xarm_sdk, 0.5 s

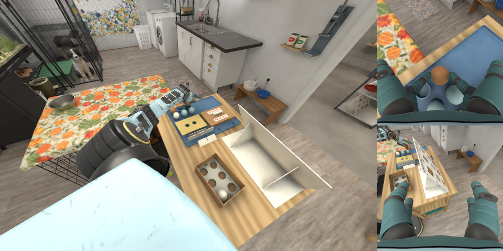R 477 -285 348, 47 73 -49, 84 -54 -2, 112, tips 19 -66 131, 19 66 131, -19 66 131, -19 -66 131. L 571 658 91, 53 43 -73, 63 -77 0, 112, tips 18 92 115, 19 -94 113, -19 -26 132, -19 26 132. Base. Head 52 49. Camera 103 62 662, 41 52 -75, 78 -62 0
right.set_servo_cartesian([476.7, -285.1, 347.6, -178.2, -60.5, 55.4])
right.set_gripper_position(850)
right.move_thumb(18.6, -65.9, 131.2)
right.move_index(18.6, 65.7, 131.2)
right.move_middle(-18.6, 65.7, 131.2)
right.move_ring(-18.6, -65.7, 131.2)
left.set_servo_cartesian([571.4, 657.5, 91.0, -179.9, -43.0, 39.2])
left.set_gripper_position(850)
left.move_thumb(18.3, 92.1, 115.1)
left.move_index(18.6, -94.4, 113.1)
left.move_middle(-18.6, -25.6, 131.5)
left.move_ring(-18.6, 25.7, 131.8)
base.move(0.0, 0.0, 0.0)
head.move(51.5, 48.8)

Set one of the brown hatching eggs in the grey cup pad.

right.set_servo_cartesian([476.2, -285.2, 347.7, -178.2, -60.6, 55.4])
left.set_servo_cartesian([547.3, 553.0, 146.3, -177.5, -36.0, 21.4])
left.move_index(18.6, -94.2, 113.3)
left.move_middle(-18.6, -18.7, 130.2)
left.move_ring(-18.6, 17.8, 130.3)
